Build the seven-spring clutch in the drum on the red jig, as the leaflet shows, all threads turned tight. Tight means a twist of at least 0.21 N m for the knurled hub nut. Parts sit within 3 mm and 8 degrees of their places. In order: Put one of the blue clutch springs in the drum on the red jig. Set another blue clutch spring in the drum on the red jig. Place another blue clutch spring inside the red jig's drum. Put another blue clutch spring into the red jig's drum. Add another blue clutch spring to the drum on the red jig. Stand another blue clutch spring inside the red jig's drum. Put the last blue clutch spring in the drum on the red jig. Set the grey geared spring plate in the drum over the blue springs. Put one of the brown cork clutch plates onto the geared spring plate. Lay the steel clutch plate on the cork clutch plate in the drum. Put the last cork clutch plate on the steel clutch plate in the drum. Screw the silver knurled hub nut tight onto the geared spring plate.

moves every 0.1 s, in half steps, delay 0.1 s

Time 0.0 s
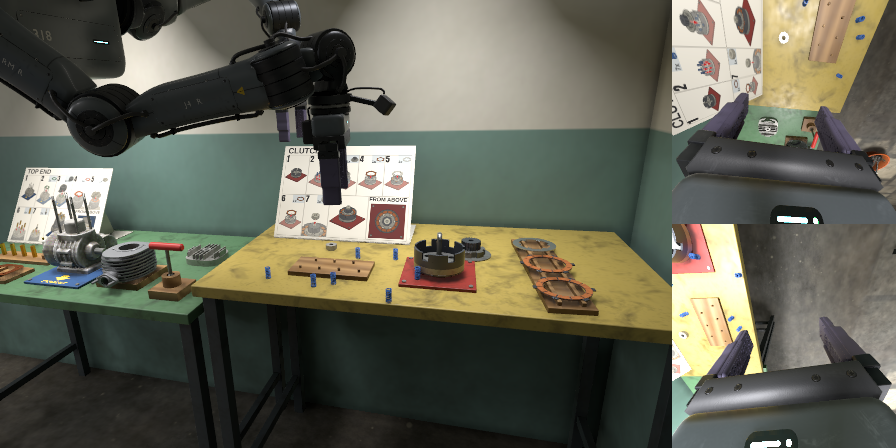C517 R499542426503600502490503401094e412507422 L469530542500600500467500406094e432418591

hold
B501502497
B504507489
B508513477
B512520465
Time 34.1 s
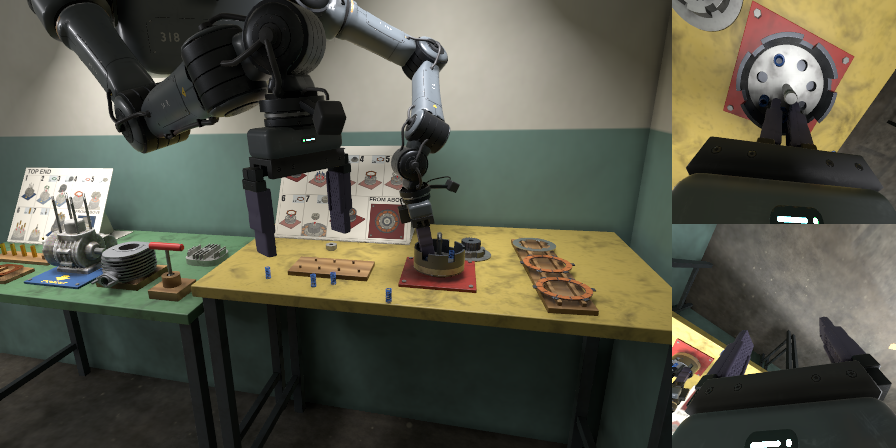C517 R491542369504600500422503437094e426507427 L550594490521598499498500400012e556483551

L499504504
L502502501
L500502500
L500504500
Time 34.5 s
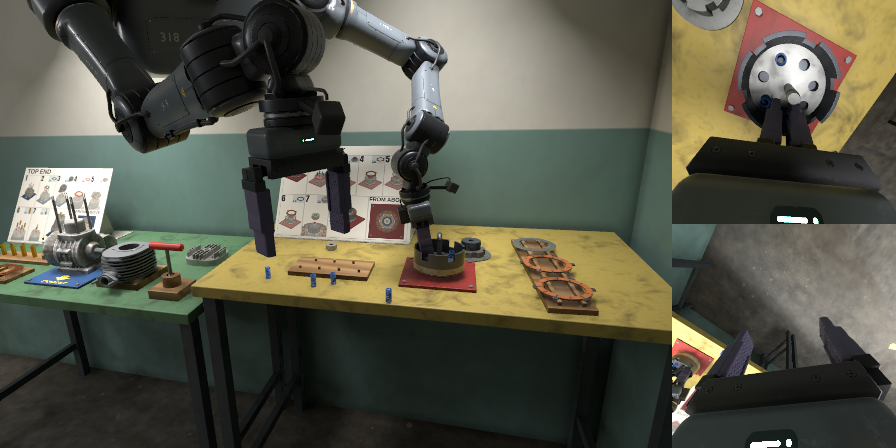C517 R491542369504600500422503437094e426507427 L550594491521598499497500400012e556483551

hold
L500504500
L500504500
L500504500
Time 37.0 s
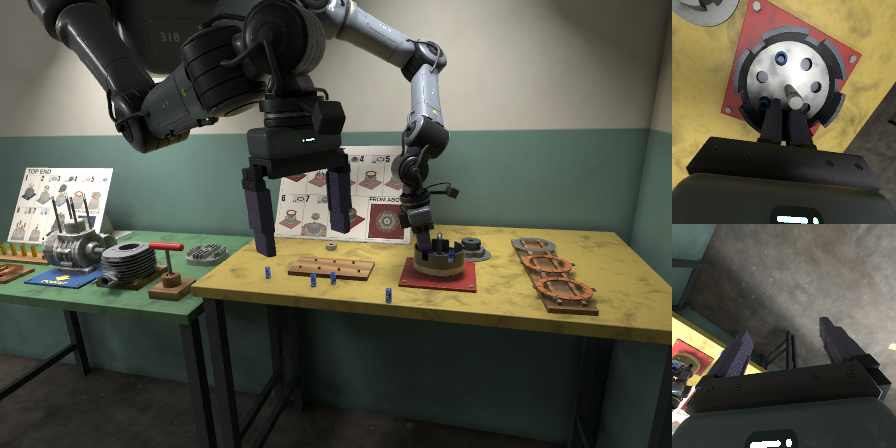C517 R491542369504600500422503437094e426507427 L550597491520598499497499400012e556484551

L500500500500500500505
hold
hold
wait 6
L499478502
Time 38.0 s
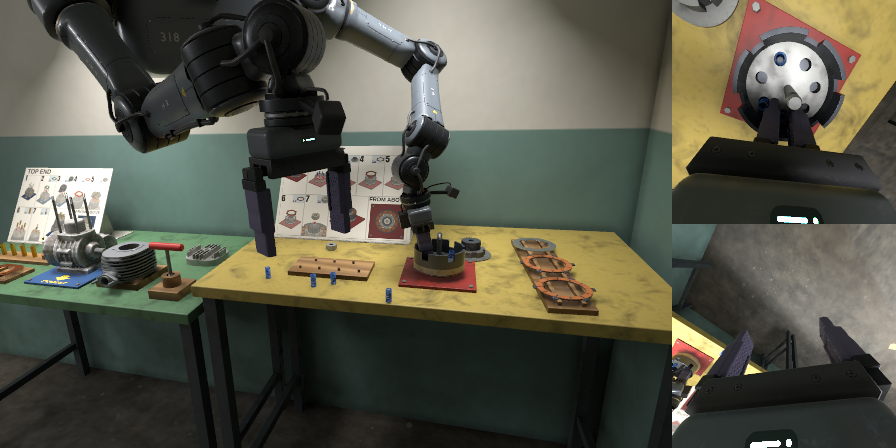C517 R491542369504600500422503437094e426507427 L550597490520598499497499400017e556484551

L496454499500502500500
L485444481500508500500
L470448461500516500513
L455466442500524500500
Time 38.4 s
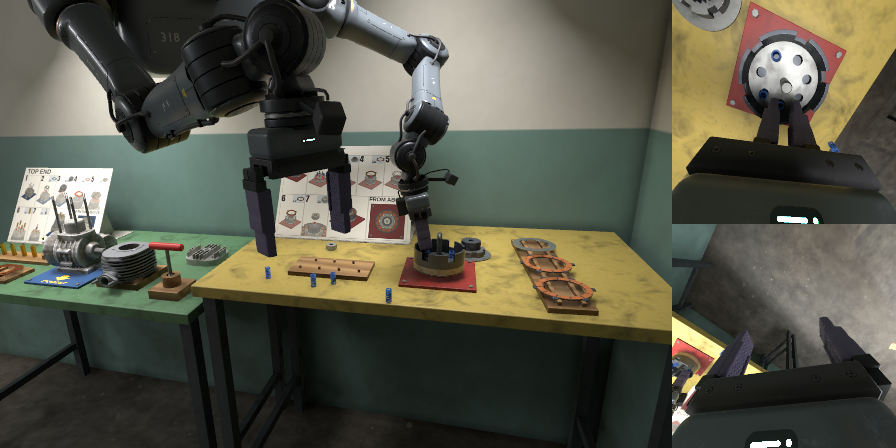C517 R491542369504600500423503437094e426507427 L548587488520598498493499400017e557481552

L447486436501530498500
L444500433501534498500
L446506434500536500500
L447510436500534500500
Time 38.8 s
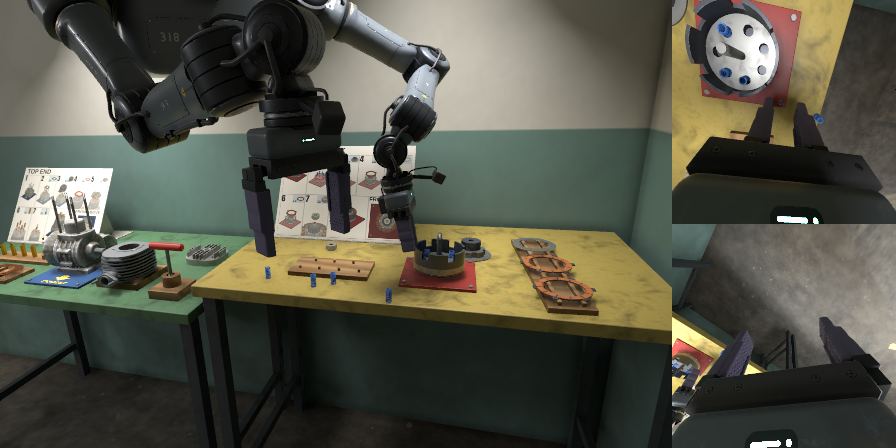C517 R491542369504600500422503437094e426507427 L536585474519598493470500405030e556489542

L449514437501532498500
L449526437500530500500
L454534444500526500500
L471534467500516500500
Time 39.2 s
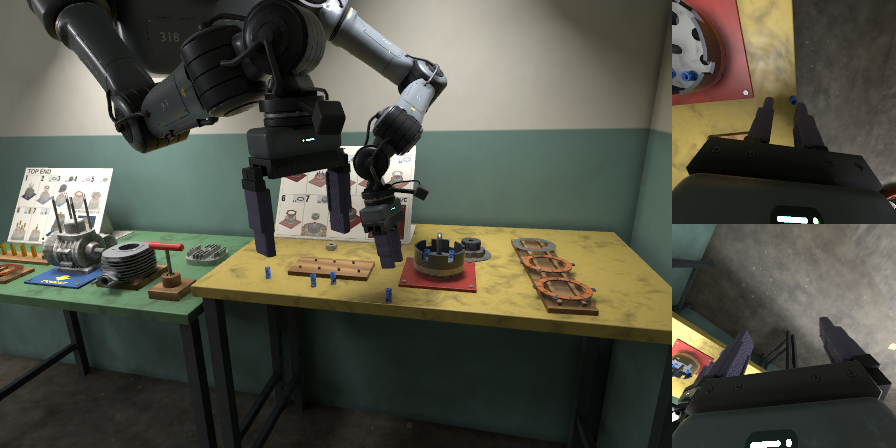C517 R491542369504600500422503437094e426507427 L526588462518598490450500413030e552498530

L488528487500508500500
L500516497
hold
hold
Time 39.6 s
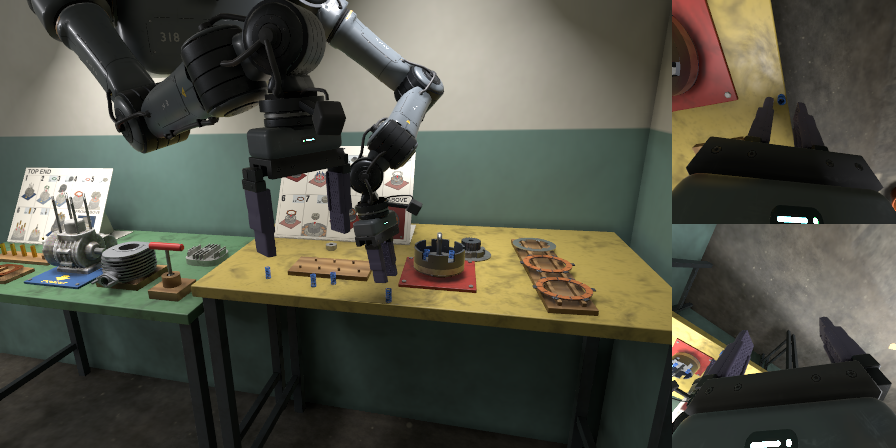C517 R491542369504600500422503437094e426507427 L523594457517598489443500418030e549502526

hold
L500500503
hold
hold
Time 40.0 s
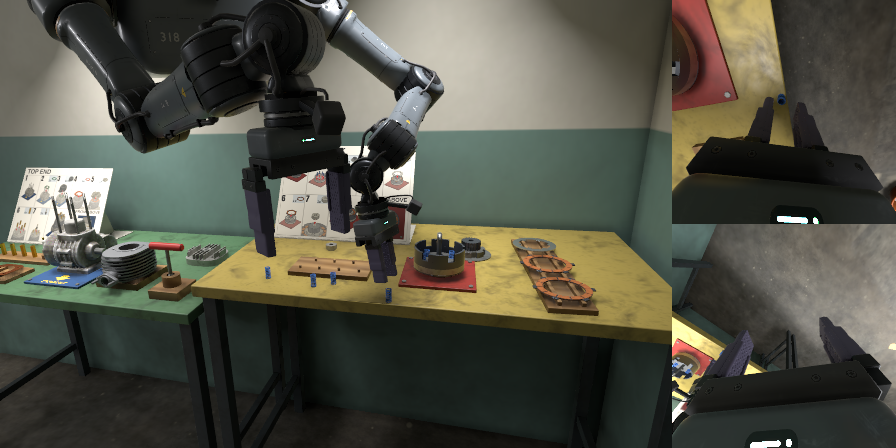C517 R491542369504600500422503437094e426507427 L522594457517598489443500418030e549502526

hold
L503520503
L503538505
L500542506
L502534501
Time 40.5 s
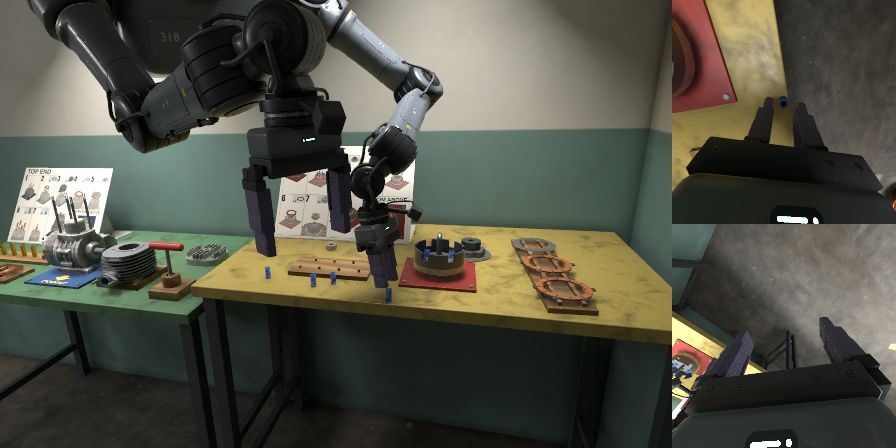C517 R491542369504600500422503437094e426507427 L523598458517598489443500418030e548502527

L501520498
hold
hold
L500498500500500500470
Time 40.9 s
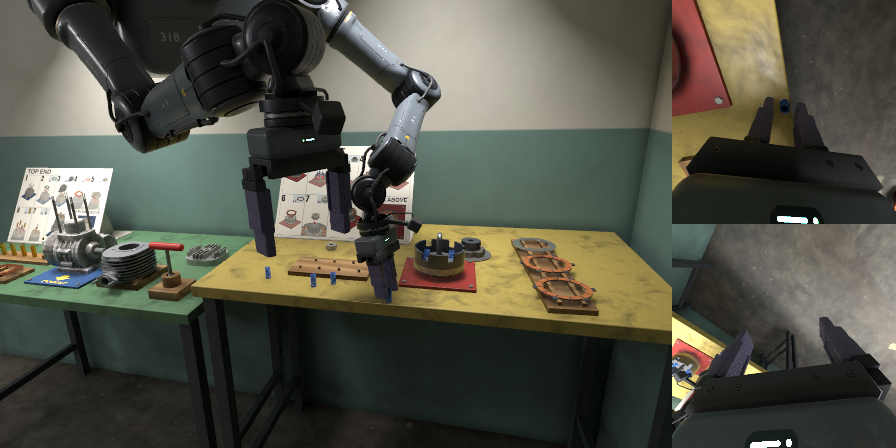C517 R491542369504600500422503437094e426507427 L523603458517598489443500418030e547504527

hold
L500500500
hold
hold
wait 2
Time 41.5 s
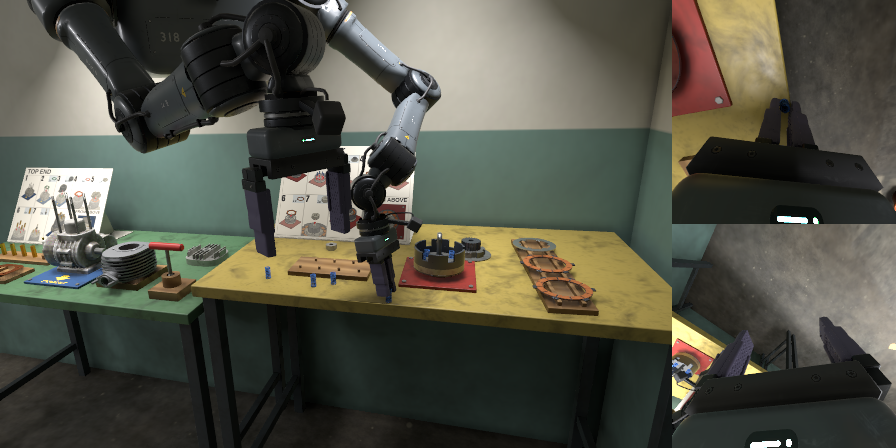C517 R491542369504600500422503437094e426507427 L523603458517598489443500418013e547504527

hold
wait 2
L503474503
L510448506500498500500
L531434519500496500500
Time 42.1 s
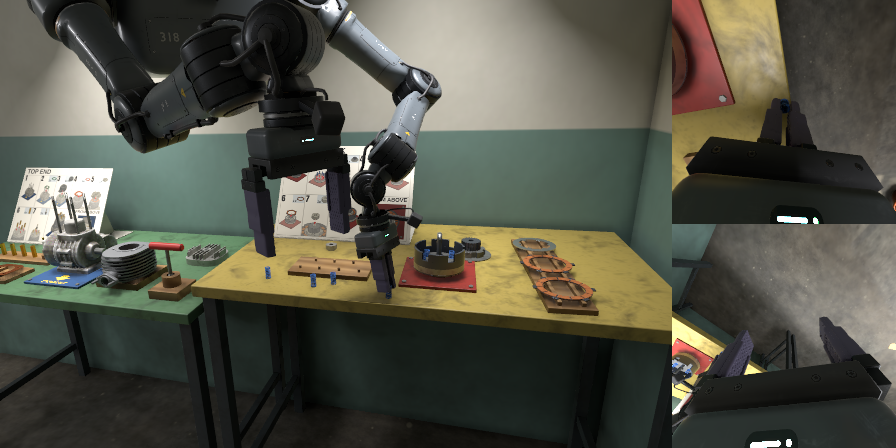C517 R491542369504600500422503437094e426507427 L523599458517598488444500417012e548503527

L551430533500496500500
L564434545500494500500
L569444549500494500500
L573452550500494500500
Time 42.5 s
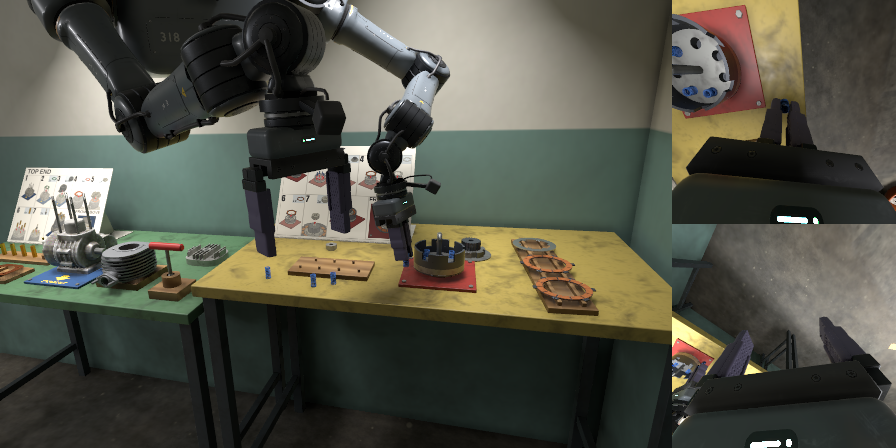C517 R491542369504600500423503437094e426507427 L535585466518598489447500415012e554493536

L576458553500494500500
L580468557500492500500
L580482557502494501500
L577510551502494501500
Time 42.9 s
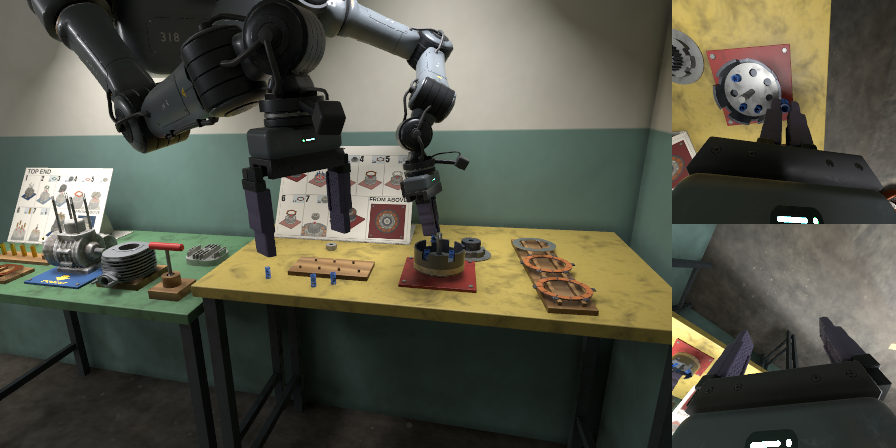C517 R491542369504600500422503437094e426507427 L552576478518598490451500413012e559478549

L567536545500494500500
L540552530
L517556514
L503546503
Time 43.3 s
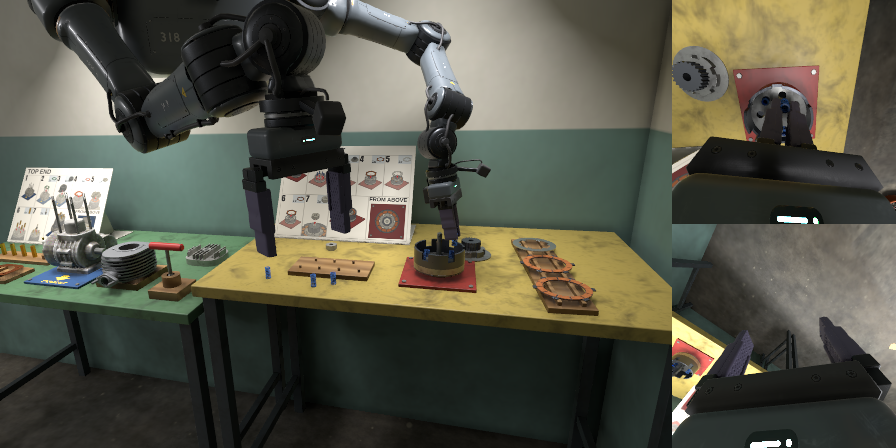C517 R491542369504600500422503437094e426507427 L564585486518598491454500411012e559473555

L500532500
L500516500
L500506500
hold
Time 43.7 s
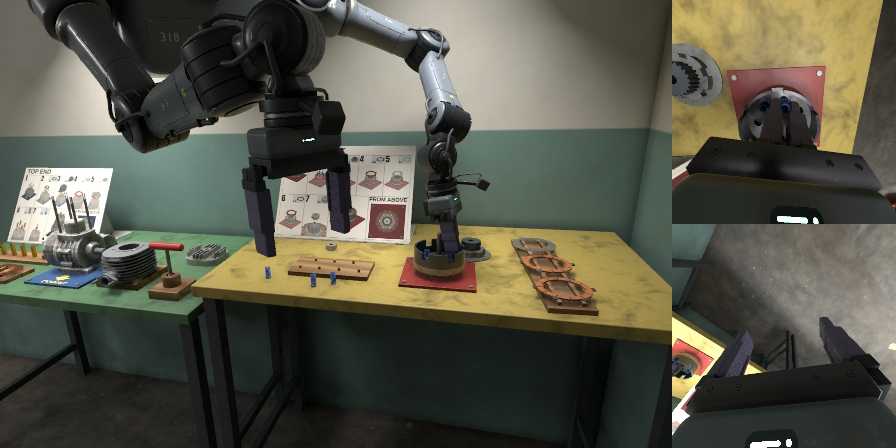C517 R491542369504600500422503437094e426507427 L564591486518598490454500411012e558477554

hold
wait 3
L500508500
L500516500
L500518500
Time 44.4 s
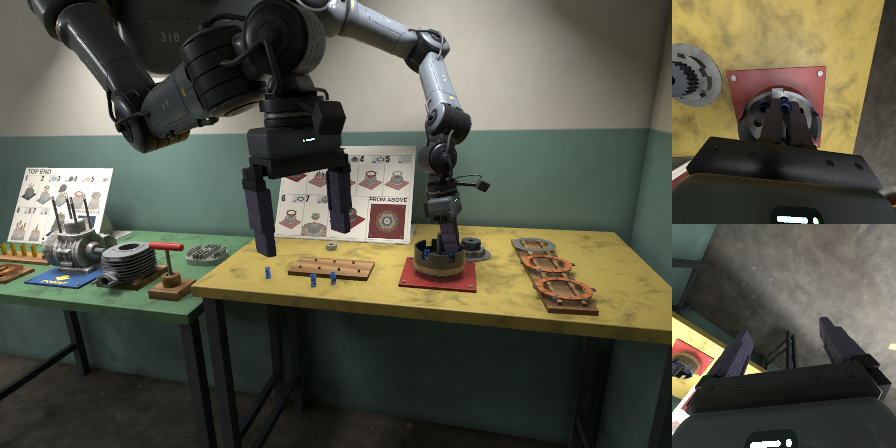C517 R491542369504600500422503437094e426507427 L564592486518598491454500411012e558477553

L500514500
L500508500
hold
hold
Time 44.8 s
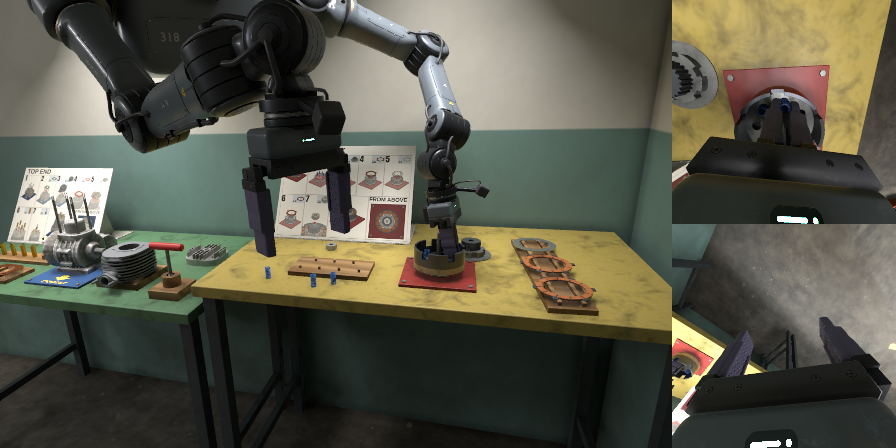C517 R491542369504600500422503437094e426507427 L564594486518598490454500411012e557479553

hold
L500506500
L500510500
L498512499e502502491
L500510497500498500510
L501506498500498500505
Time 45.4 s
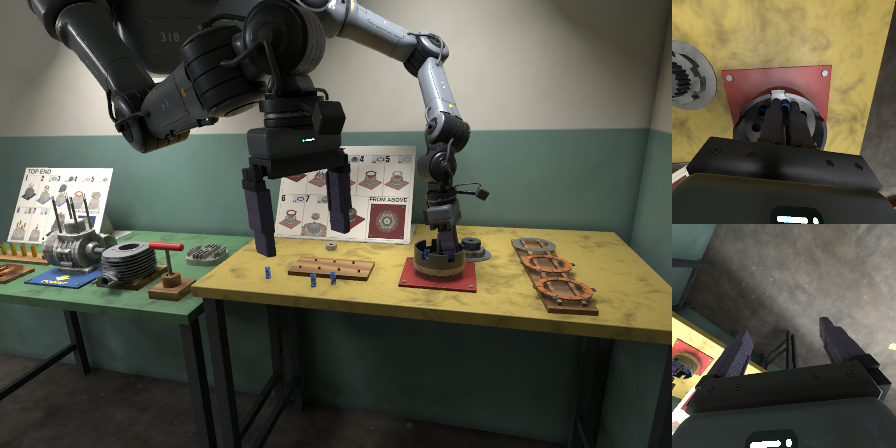C517 R491542369504600500422503437094e426507427 L564596486518598491454500411012e557480552

hold
hold
hold
hold
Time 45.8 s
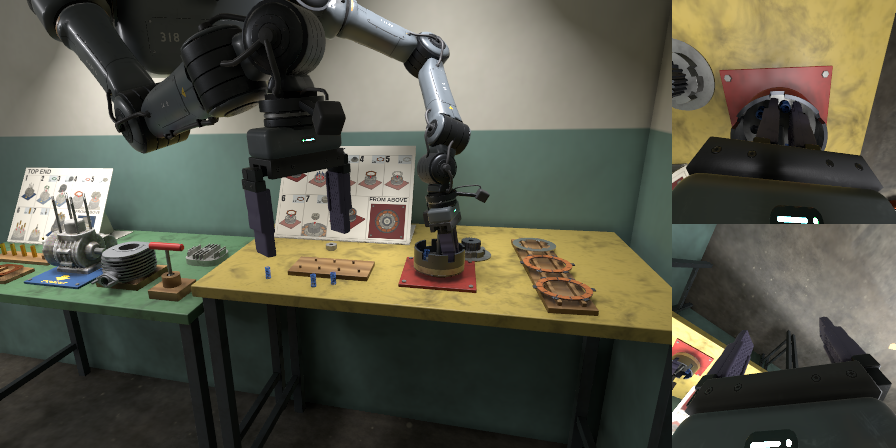C517 R491542369504600500422503437094e426507427 L564597486518598491455500411017e557480551

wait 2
L500476500
L500450500500502500500
L497426500500506500500
L487416499500512500513
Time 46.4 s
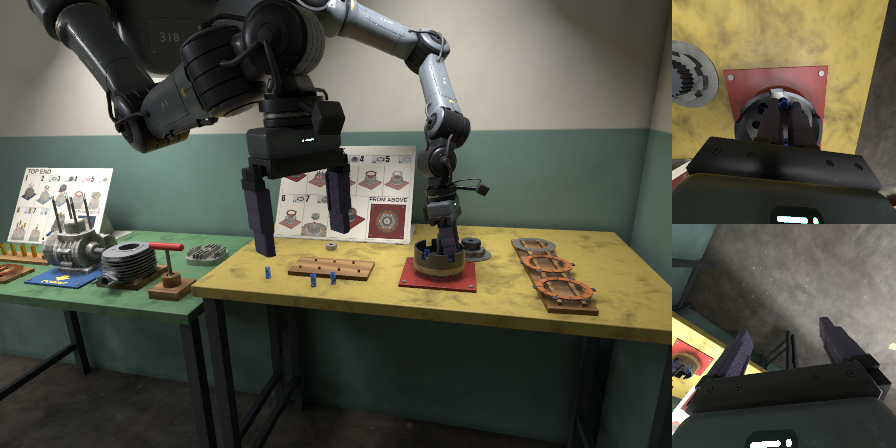C517 R491542369504600500422503437094e426507427 L564592486518598490454500411017e558477553

L467414495500518500500
L443424493500524500500
L421448490500528500500
L406472489500530500500
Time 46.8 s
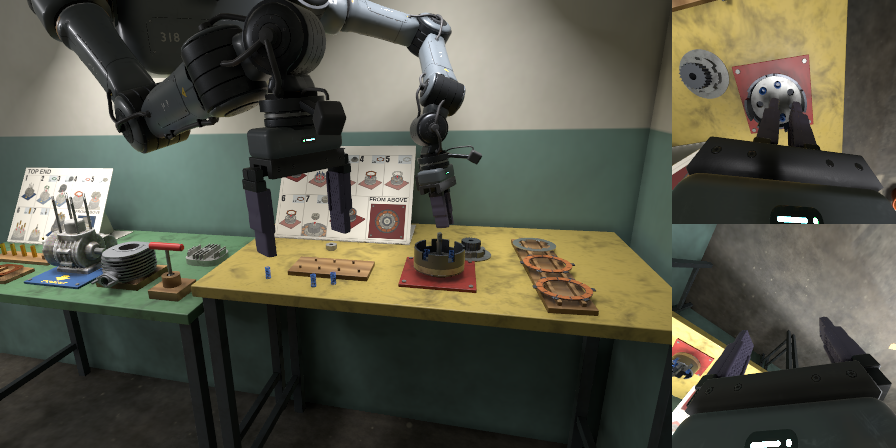C517 R491542369504600500422503437094e426507427 L557574485517598488443500418017e559467557

L397494487502532501500
L396510489502532501500
L399520489500532500500
L399528489500534500500
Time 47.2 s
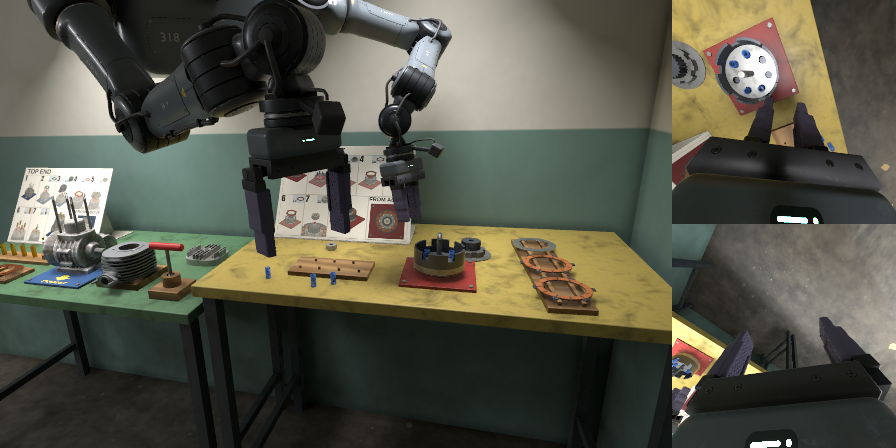C517 R491542369504600500422503437094e426507427 L535571483514598485425500434030e559472555

L401534488500532500500
L404538488500530500500
L407544491500530500500
L410550491500528500500
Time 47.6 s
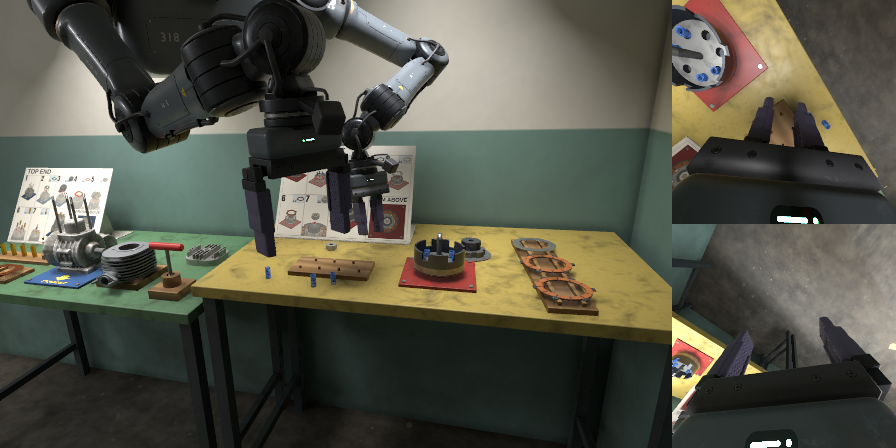C517 R491542369504600500422503437094e426507427 L514578480510598482411500454030e556486548

L419552493500524500500e474552475
L433552492499518502500e477542477
L461544496499510502500
L484532500500504500500
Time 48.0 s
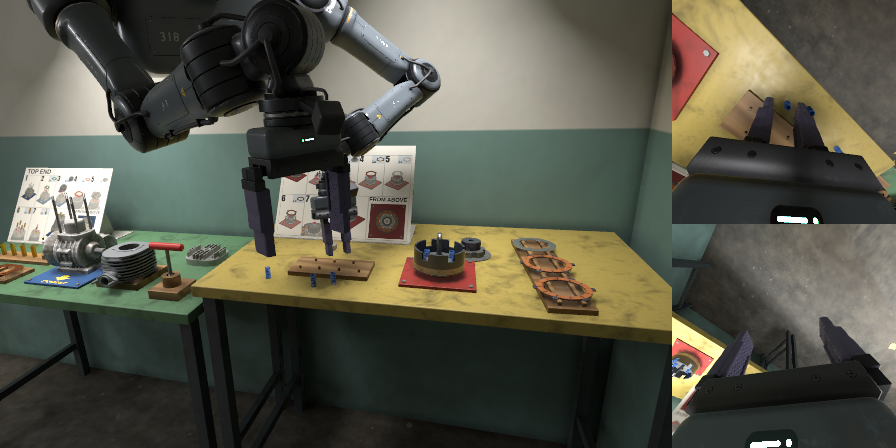C517 R491542369504600500422503437094e426507427 L496589478506598480404500471030e550498543

L497516500500502500500
hold
hold
hold
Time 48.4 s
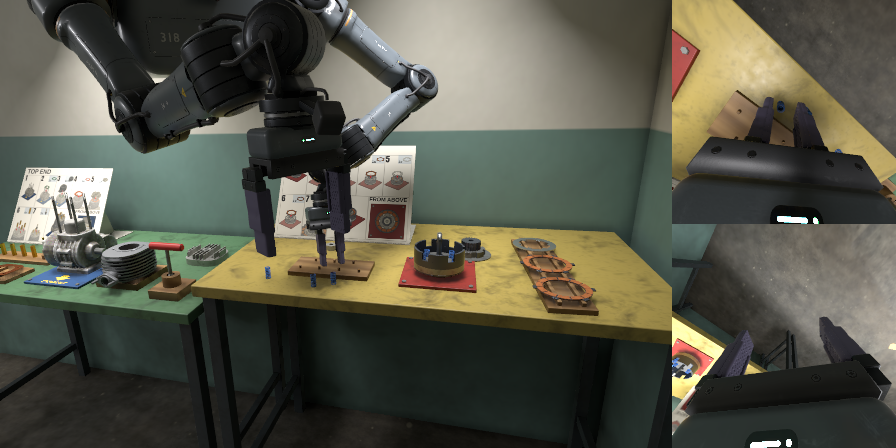C517 R491542369504600500422503437094e426507427 L494594478506598480404500473030e549500542

L503520500
L506538500
L503542500
L500534500
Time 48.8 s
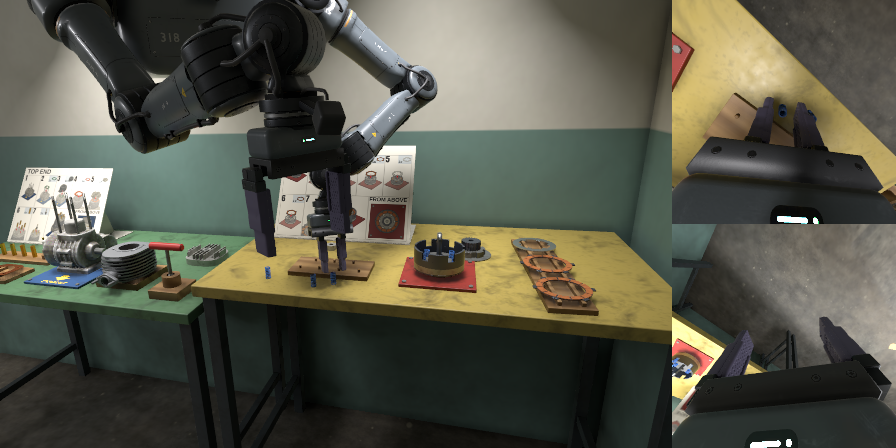C517 R491542369504600500422503437094e426507427 L495599478506598480404500473030e548501542

L499520502
hold
hold
L501500498500500500470
hold
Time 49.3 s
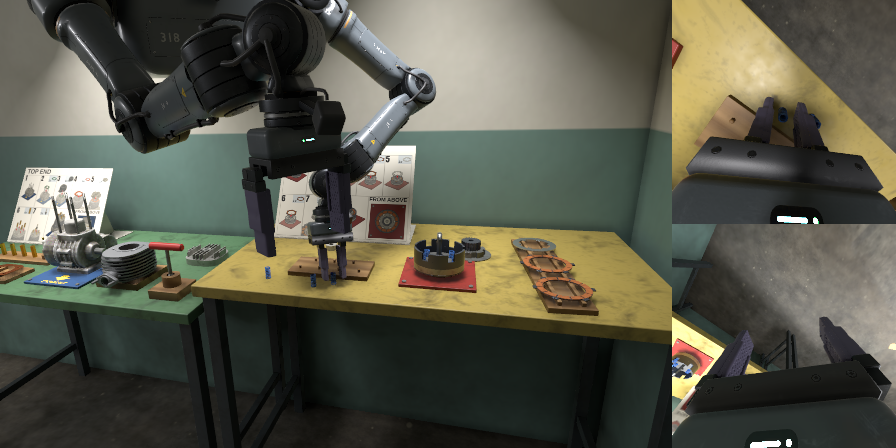C517 R491542369504600500422503437094e426507427 L495603479506598480404500473030e547502541

hold
hold
hold
hold
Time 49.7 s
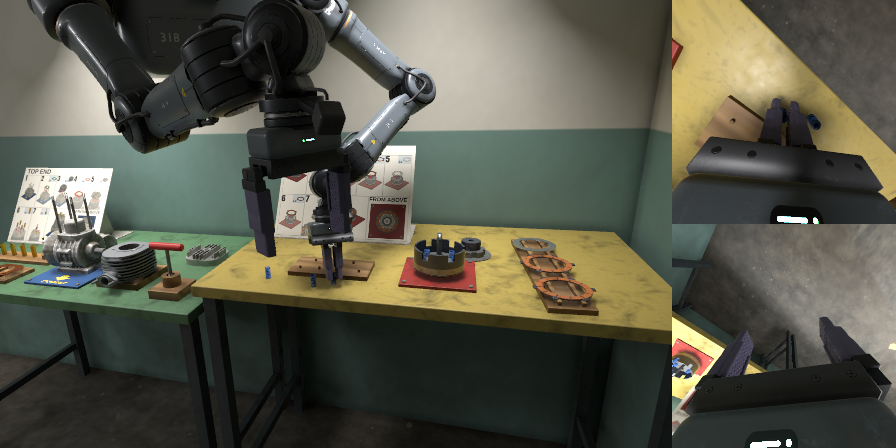C517 R491542369504600500422503437094e426507427 L495603478506598480404500473012e547502541

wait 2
L509474502500502500500
L520448507500506500500
L549436514500510500500
L572436521500514500500
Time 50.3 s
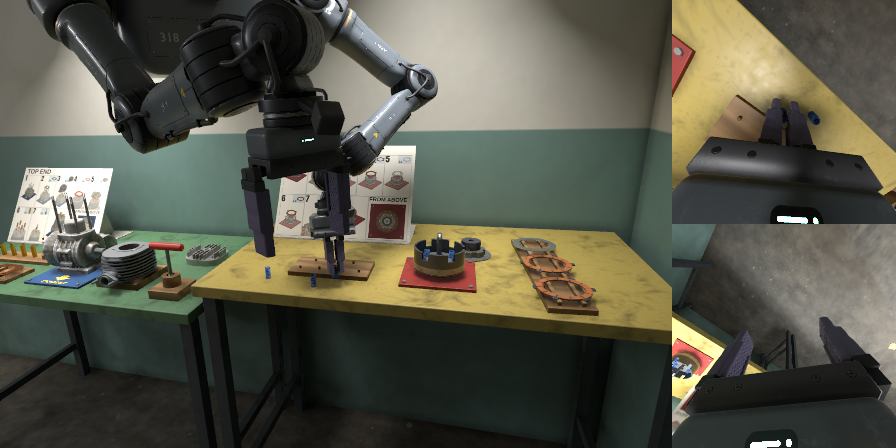C517 R491542369504600500422503437094e426507427 L497597479505598480403500475012e549499543

L585440524500518500500
L590446525500522500500
L590450525500524500500
L592454525500522500500
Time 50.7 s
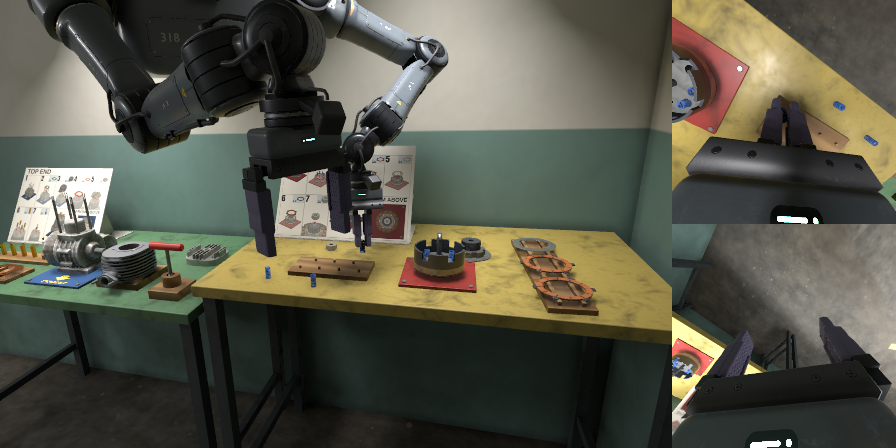C517 R491542369504600500422503437094e426507427 L514584484503598479401500488012e557480552

L595460527502522501500
L598466527500524500500
L601476527500524500500
L601490527500522500500
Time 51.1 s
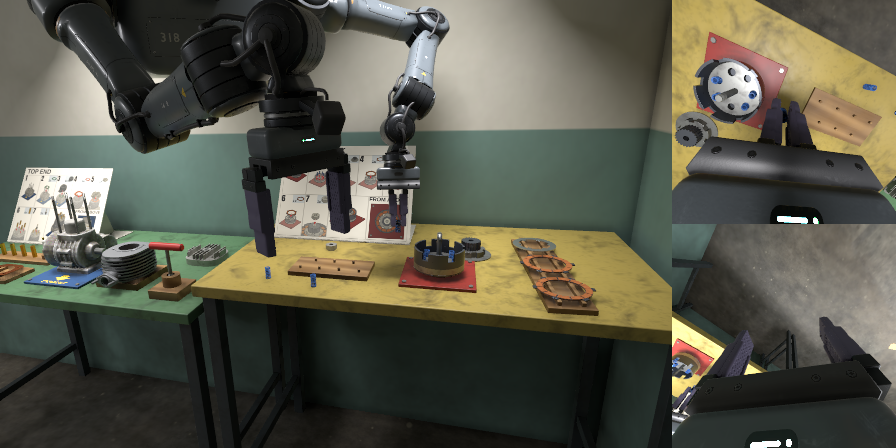C517 R491542369504600500422503437094e426507427 L535575490499598479400500506012e559462562

L594518526500520500500
L581544523500516500500
L549562514500512500500
L520564504500508500500
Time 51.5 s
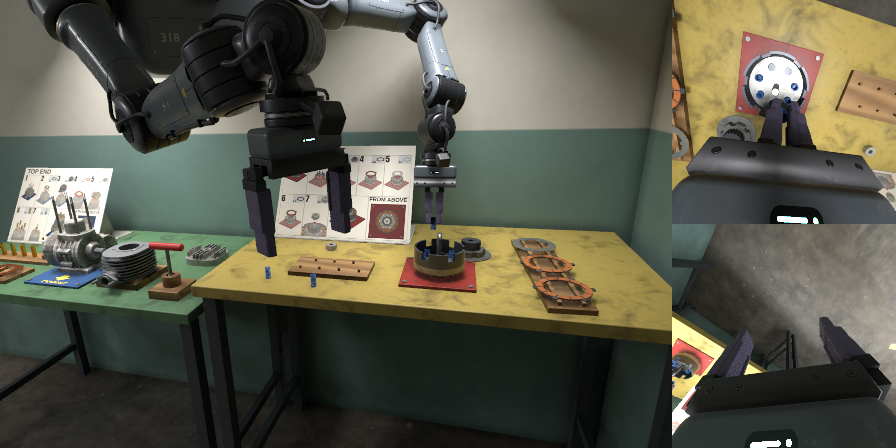C517 R491542369504600500422503437094e426507427 L556578495495598480402500521012e558458564

L504554501
L502538501
L499518502500500497500
L499506502
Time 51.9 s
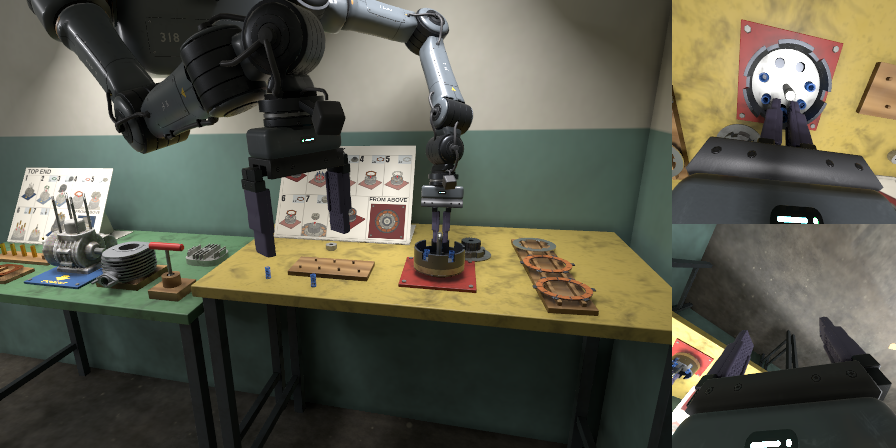C517 R491542369504600500422503437094e426507427 L558590496494598480403499525012e558466560

L500500500
hold
hold
hold
hold
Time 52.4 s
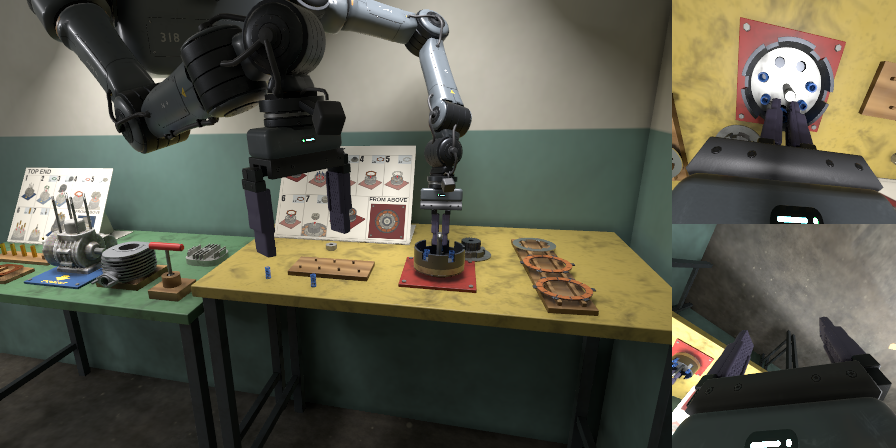C517 R491542369504600500422503437094e426507427 L558590496495598480403500525012e558466560

L500508500
L500516500
L498518499
L500516500
hold
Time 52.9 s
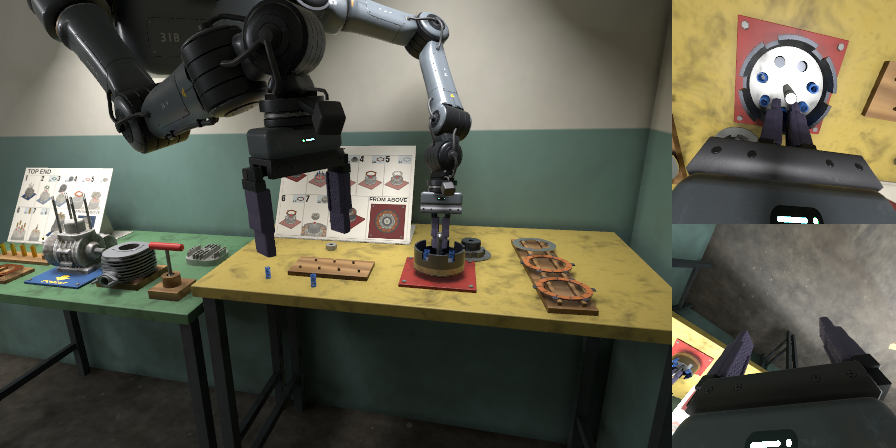C517 R491542369504600500422503437094e426507427 L558593496495598480403500525012e558468559

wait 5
L499504502
L500504503
L503504503
hold
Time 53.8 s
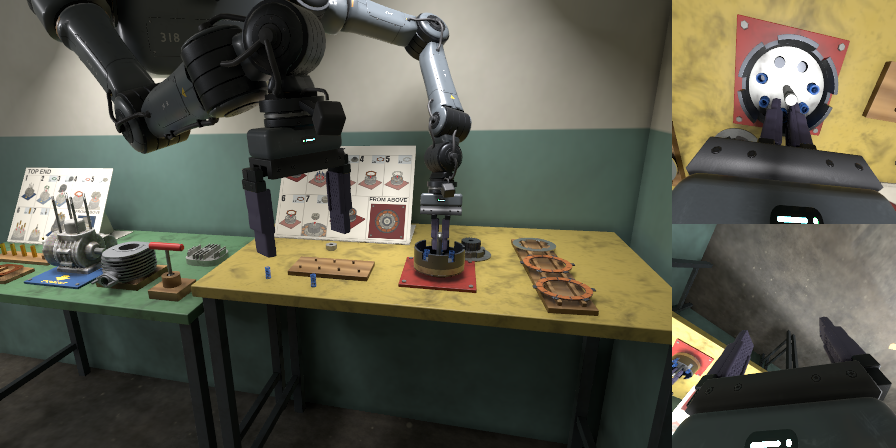C517 R491542369504600500422503437094e426507427 L558593496495598479403500525012e558468559

L502504501
L501504498
hold
L498502499
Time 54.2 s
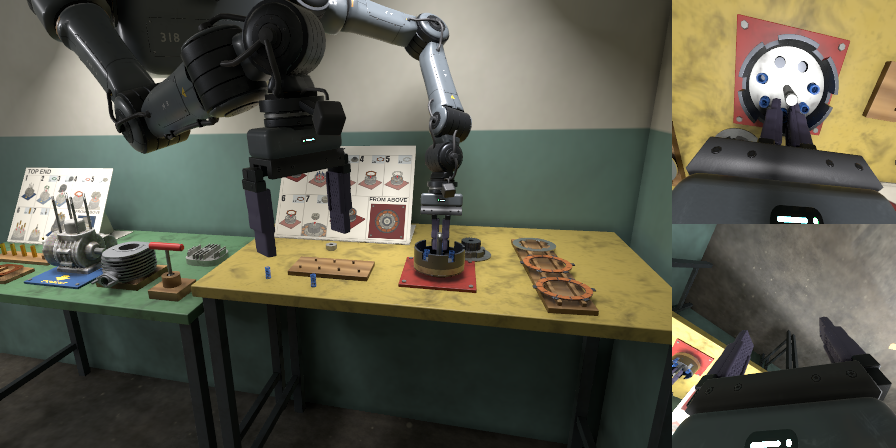C517 R491542369504600500422503437094e426507427 L558593496495598480403500525012e558468559

L497502500
L496504499
hold
L495504503
hold
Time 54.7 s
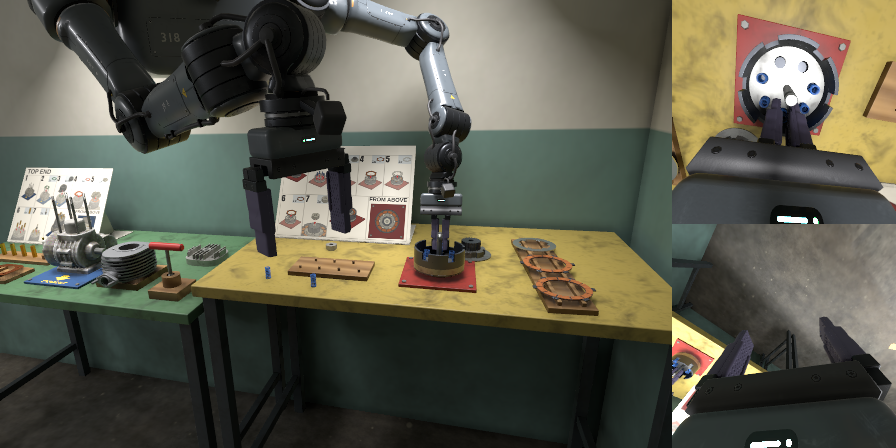C517 R491542369504600500422503437094e426507427 L558593496496598480403501525012e558468559

hold
L496504505
hold
L499506504
hold
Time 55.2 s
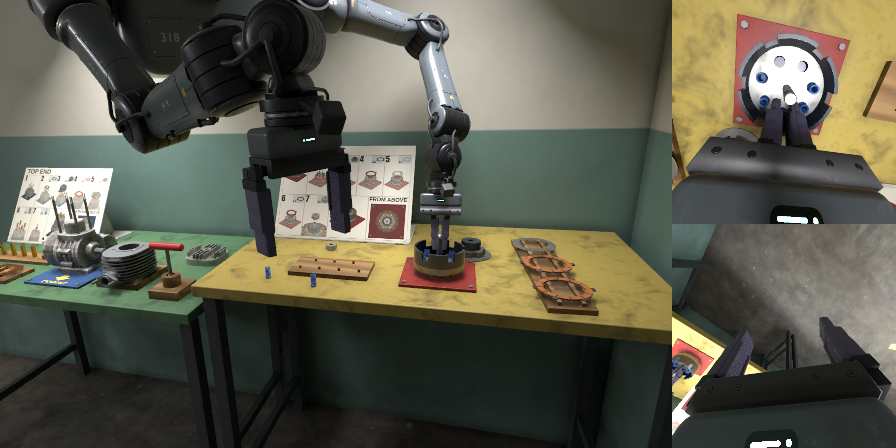C517 R491542369504600500422503437094e426507427 L558594497495598480403501525012e558468560

hold
L499502502
L499504502
L499504502
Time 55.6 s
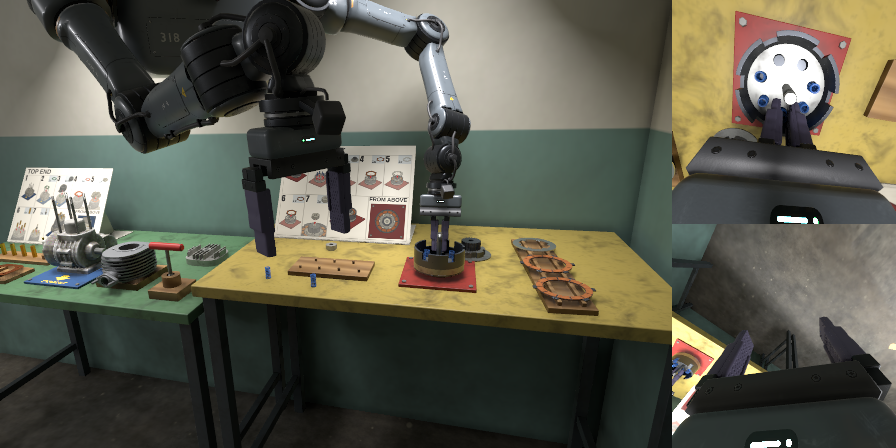C517 R491542369504600500422503437094e426507427 L558594497495598479403501525012e558469559

L499504502
L500504500500500497500
L500506500
hold
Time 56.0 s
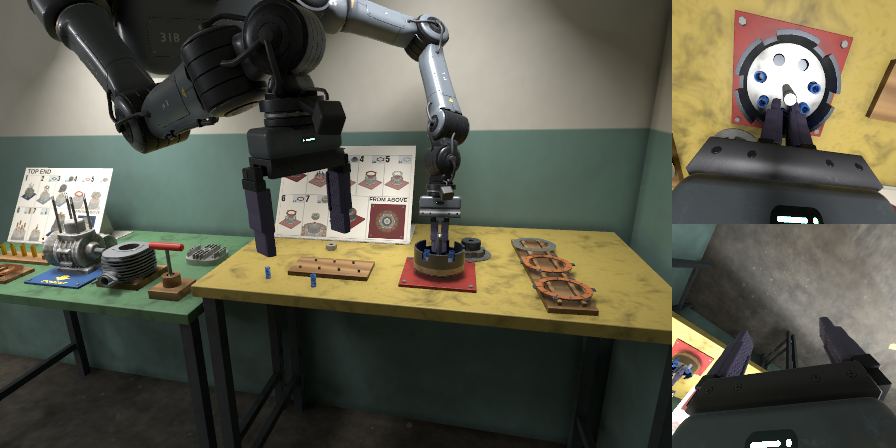C517 R491542369504600500422503437094e426507427 L558595497496598479403502525012e558469559

L502504501
L502504501
L500506500
L500506500500500497500
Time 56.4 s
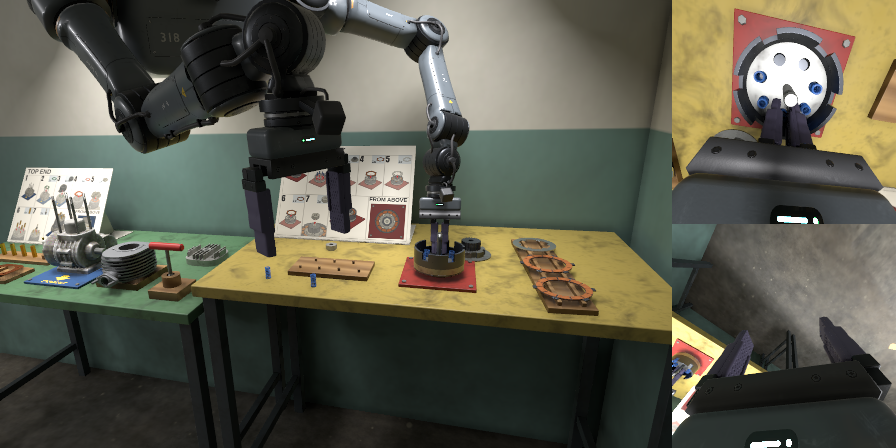C517 R491542369504600500422503437094e426507427 L558596497497598479403502525012e558470559

L500504500
L500504500
hold
L500506500
L500506500500500497500
